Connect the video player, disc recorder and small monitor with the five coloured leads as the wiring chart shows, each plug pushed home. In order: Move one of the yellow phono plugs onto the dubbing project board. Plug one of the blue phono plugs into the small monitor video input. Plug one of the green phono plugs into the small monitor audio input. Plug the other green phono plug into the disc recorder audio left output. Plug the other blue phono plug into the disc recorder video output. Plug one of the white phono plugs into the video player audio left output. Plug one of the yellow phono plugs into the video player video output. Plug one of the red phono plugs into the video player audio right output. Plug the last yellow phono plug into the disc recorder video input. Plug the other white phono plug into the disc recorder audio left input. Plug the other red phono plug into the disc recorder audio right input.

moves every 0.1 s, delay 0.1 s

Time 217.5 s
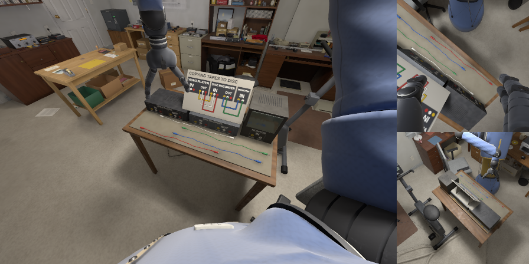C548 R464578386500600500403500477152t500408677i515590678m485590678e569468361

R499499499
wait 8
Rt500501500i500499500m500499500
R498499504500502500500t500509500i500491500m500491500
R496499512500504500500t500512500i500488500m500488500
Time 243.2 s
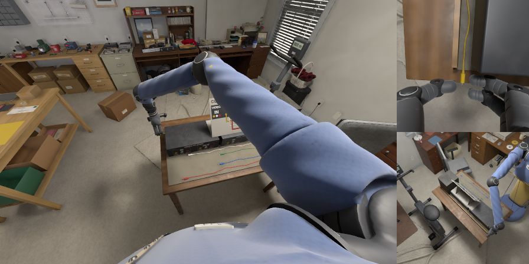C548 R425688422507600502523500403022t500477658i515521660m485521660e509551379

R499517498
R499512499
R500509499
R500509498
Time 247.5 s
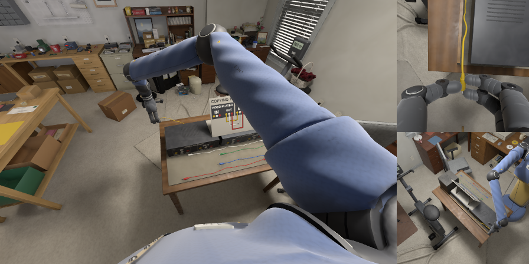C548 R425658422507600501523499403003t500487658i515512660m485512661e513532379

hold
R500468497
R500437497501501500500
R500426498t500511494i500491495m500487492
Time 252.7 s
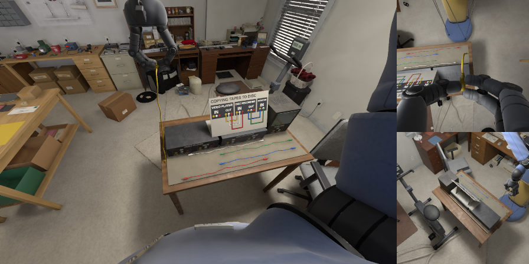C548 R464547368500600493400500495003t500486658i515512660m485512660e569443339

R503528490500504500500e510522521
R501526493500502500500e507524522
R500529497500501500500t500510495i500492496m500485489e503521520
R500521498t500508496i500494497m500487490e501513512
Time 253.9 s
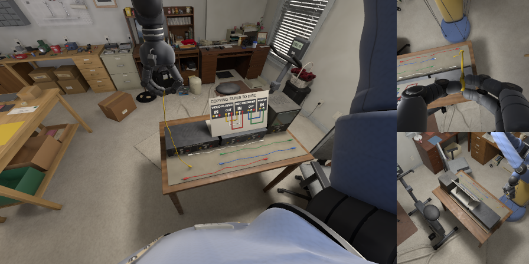C548 R466568365500600493400500503003t500486658i515512660m485511660e573455350

hold
hold
hold
hold
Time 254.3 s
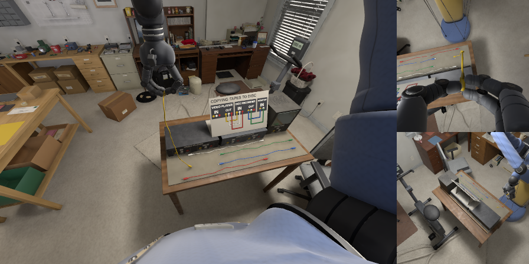C548 R466568365500600493400500503003t500486658i515512660m485511660e573455350

hold
hold
R511498499500504500500
R523497500500508500500
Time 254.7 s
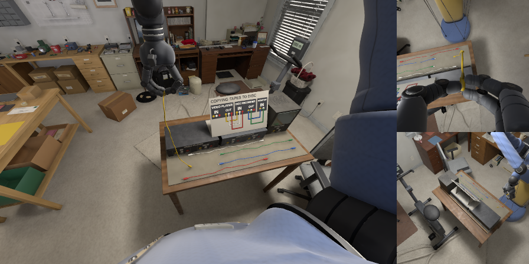C548 R466568365500600493400500503003t500486658i515512660m485511660e573455350

R531494500499510500500e532503495
R534492499499510500500e534501492
R536490497500511500500e538502490
R538489496500512499500e540504488
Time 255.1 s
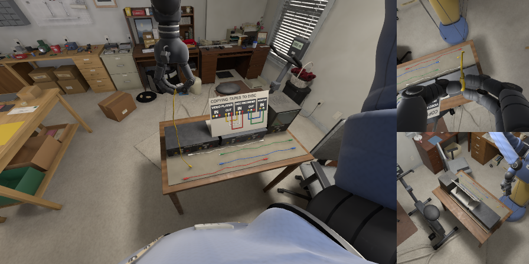C548 R479566365498600493402500517003t500486658i515512660m485511660e587456348

R538488496500512499500t500509496i500493496m500486490e540504486
R536488497500513499500t500510495i500491495m500485489e538505486
R533489498500515499500t500512494i500490495m500484488e535506487
R530491498500516499500t500513493i500490494m500483487e531506488
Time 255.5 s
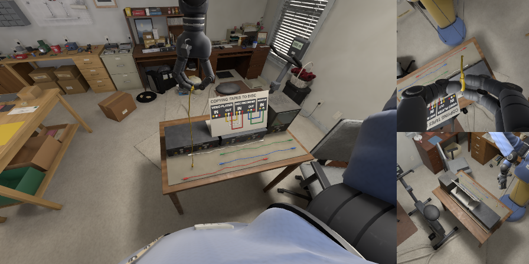C548 R496562364497600494407499536003t500486658i515512660m485511660e605458341

R528494498499516499500e529507489
R528496498499516499500t500511494i500491495m500484488e528508489
R526501497500516499500t500512494e525504485
R526506498500515499500t500509496i500493496m500486489e523501482
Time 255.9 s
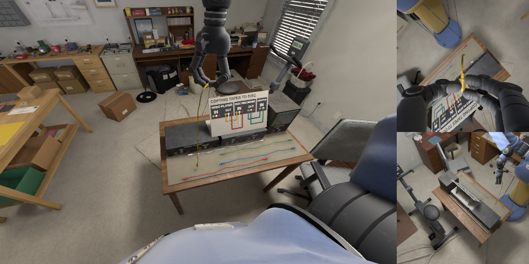C548 R510559364495600494419500558003t500486658i515512660m485511660e619461336

R528510499500515499500m500485489e526507485
R532514501500516499500t500508497i500494497m500487490e530516491
R537522505500517499500t500509496i500493497m500486490e534525494
R541530508501517499500i500493496m500486489e535530495
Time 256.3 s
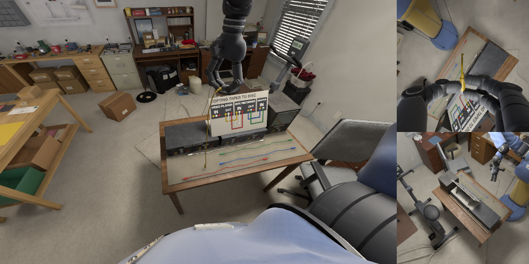C548 R523564365494600495435500576003t500486658i515512660m485511660e630464329

R542535509501516498500t500511495i500492496m500485489e534532496
R542535508501514498500t500512494i500491495m500484488e533532495
R541535507501512498500t500513493i500490494m500483487e532533493
R540534506501511498500e531533491
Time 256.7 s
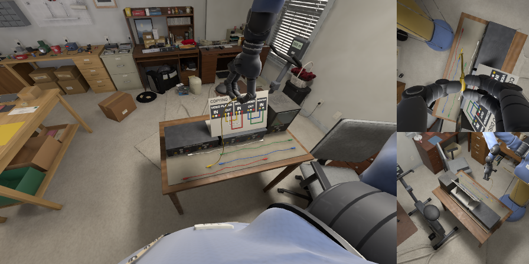C548 R542579369494600497456500590003t500486658i515512660m485511660e645477327

R540535505501510498500e529534490
R539535506501508498500e529537491
R539536506501506498500e529542492
R538536506501504498500e528540489
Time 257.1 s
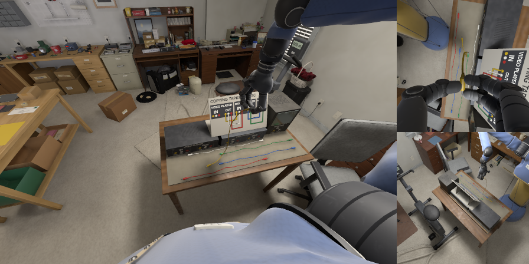C548 R560596373495600498471501596003t500486658i515512660m485511660e658492323

R537537506501503499500e523536487
R537537505501502498500
R537537505501501498500
R537537505501501499500
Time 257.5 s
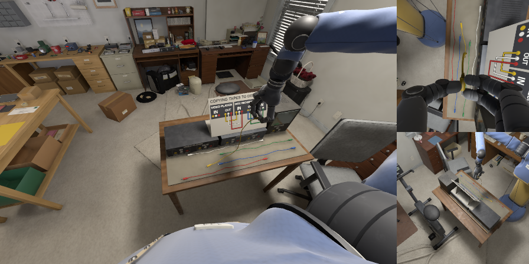C548 R577613376496600498476501597003t500486658i515512660m485511660e668508318

R538538506501501499500e518531483
R538538506
R537537507502500498500
R538537507
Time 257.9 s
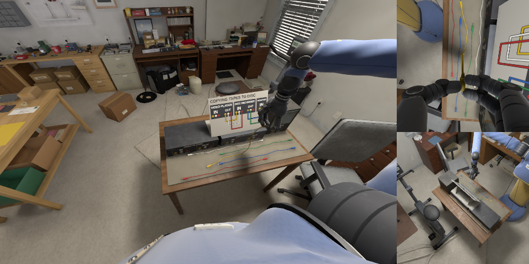C548 R594630379497600498477501597003t500486658i515512660m485511660e676522311

R539538508e510524486
R540540508501500498500
R540538509
R540537509
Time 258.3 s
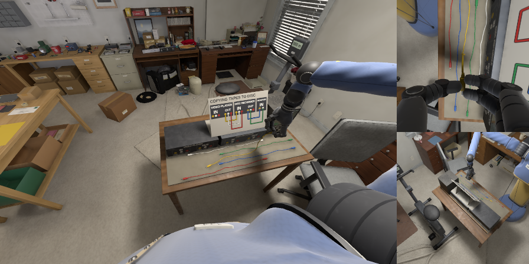C548 R612649383498600498478501597003t500486658i515512660m485511660e680533305

R538537508
R534535507
R530533506
R527531506
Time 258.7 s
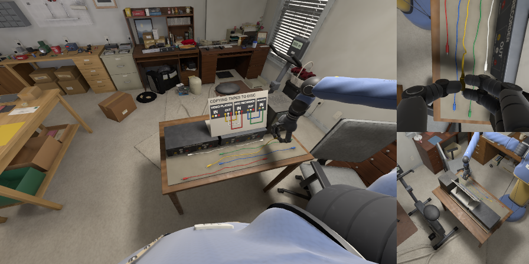C548 R629666387499600498478501597003t500486658i515512660m485511660e682540302

R523528506
R520526505502500499500
R515525504
R511524503
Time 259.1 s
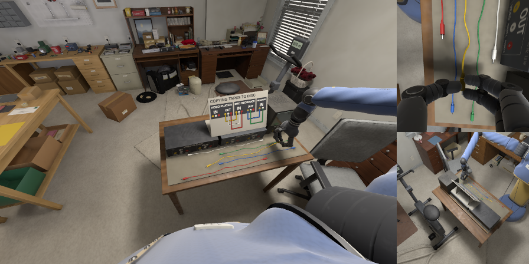C548 R639680389499600499478501598003t500486658i515512660m485511660e682542303

R508520503e495506511
R505516502e498509506
R503513500i500491495m500483486e497509506
R503510499t500511494i500492496m500484487e497506506
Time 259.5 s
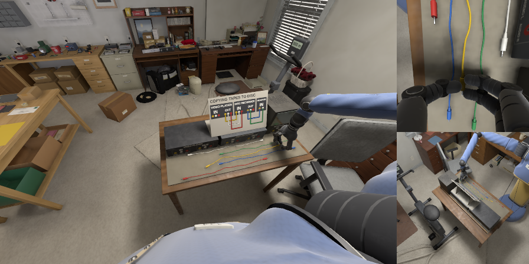C548 R643690391499600499478501598003t500486658i515512660m485511660e680544307

R502506499t500510495i500493497m500485488e498507503
R500504499t500508496i500495498m500486489e500506502
hold
hold
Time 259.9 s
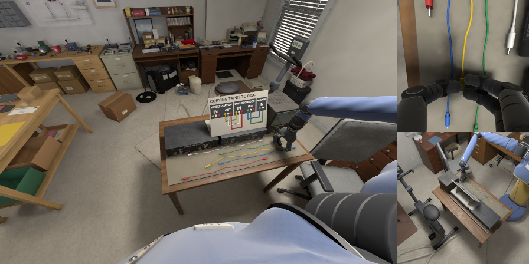C548 R644694391499600500478500597003t500486658i515512660m485511660e680547307

hold
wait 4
R499497499
R499497499500500499500
hold
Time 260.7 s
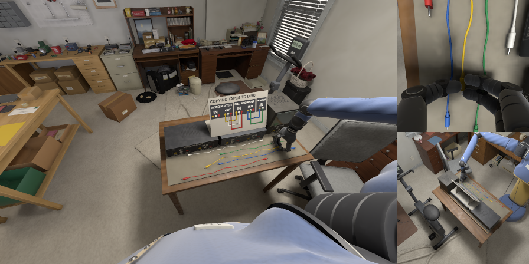C548 R644695391499600500478500597003t500486658i515512660m485511660e680547307

hold
Rt500504498i500497499m500492495
Rt500500501i500499500m500499500
Rt500499500i500501500m500502500e501504501
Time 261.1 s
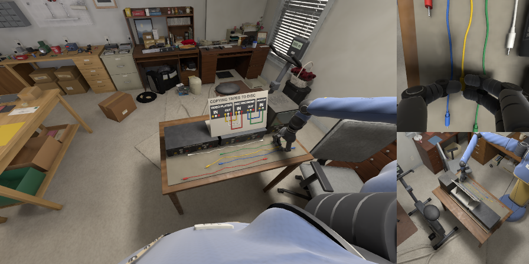C548 R644695391500600500478500597003t500486658i515512660m485511660e680547308

Rt500497500i500503500m500503500
Rt500496499i500505499m500504499
Rt500492500i500509500m500508500
Rt500494500m500507500
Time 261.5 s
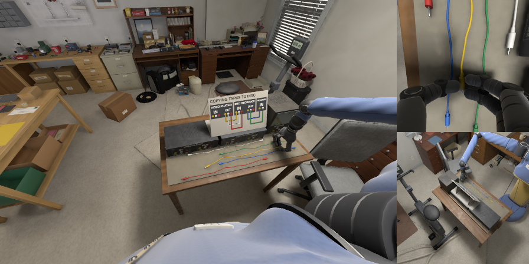C548 R644694391500600500478500597009t500483659i515514660m485514660e680548307

hold
hold
hold
hold
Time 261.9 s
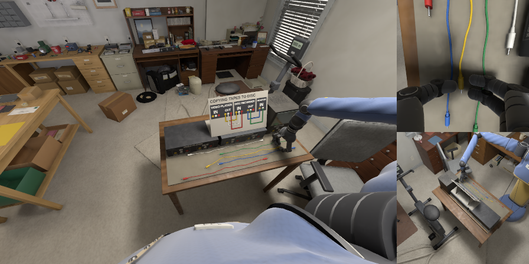C548 R644694391500600500478500597022t500477659i515521660m485521660e680548307

hold
Re501504502
R500497499
R500494498
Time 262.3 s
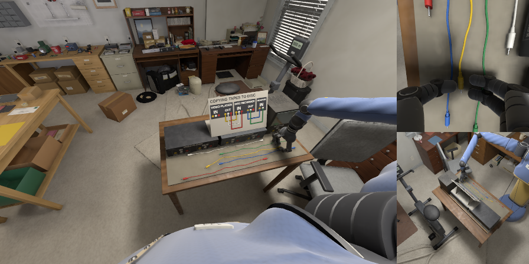C548 R644694391500600500478500597022t500477659i515522660m485521660e680548307

R499488499
R503483499
R511479498500500498500
R520480496501500497500
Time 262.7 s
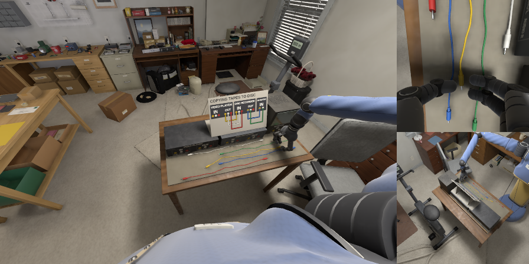C548 R645690391500600500478500597022t500477659i515522660m485521660e682548304

R528484495501500495500
R534489494501500494500
R534494495501499494500
R529498495501500495500
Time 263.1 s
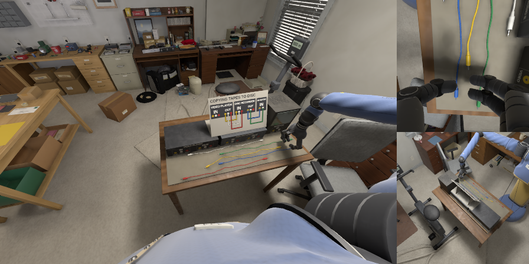C548 R657683389506600502478500597022t500477659i515522660m485521660e685550295

R519499497500500496500
R510500497
R504499498
hold
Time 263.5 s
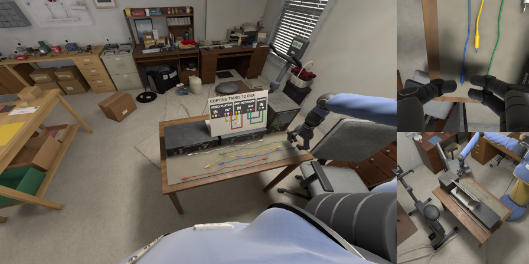C548 R667683388511599502477501597022t500477659i515522660m485521660e686551292

R499498499
hold
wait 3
R498499499
hold
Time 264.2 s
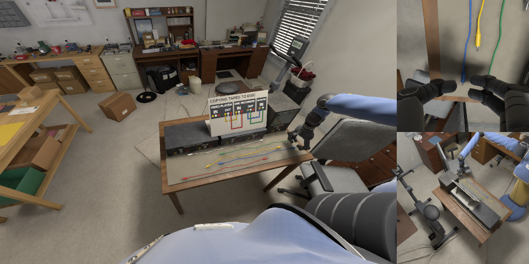C548 R667684388512599502477501597022t500477659i515522660m485521660e686551292

R499498499
hold
R499499498
R499504498501500500500
R498510498
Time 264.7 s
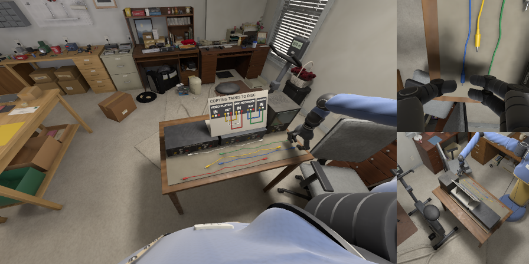C548 R667684388512599502477501597022t500477659i515522660m485521660e686551293

R498515499
R498517499501501500500
R498515499e497505507
R499511499e497505505
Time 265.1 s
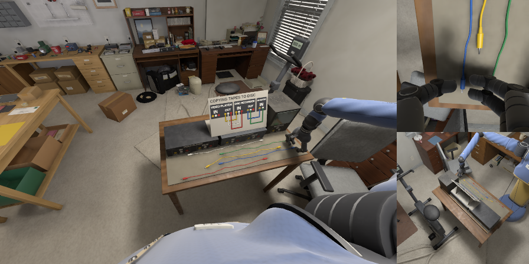C548 R667691388512599503478500598022t500477659i515522660m485521660e685551295

R500507498e497504505
R499504498e497501505
R499501499e498501504
Re498502503
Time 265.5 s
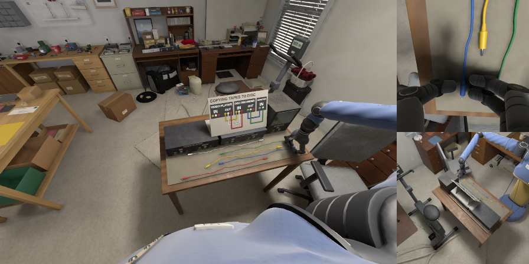C548 R666695388512599503478500598022t500477659i515521660m485521660e684552296

hold
hold
hold
hold
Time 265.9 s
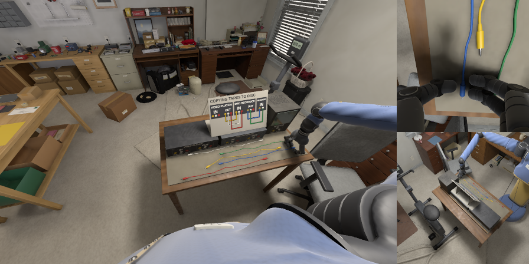C548 R667696388512599503478499598022t500477659i515521660m485521660e685553296

R499497499t500504500i500497501m500496500
R499496499t500506500i500496501m500495500
Ri500495500m500495500
R499497499t500504500i500494500m500495500
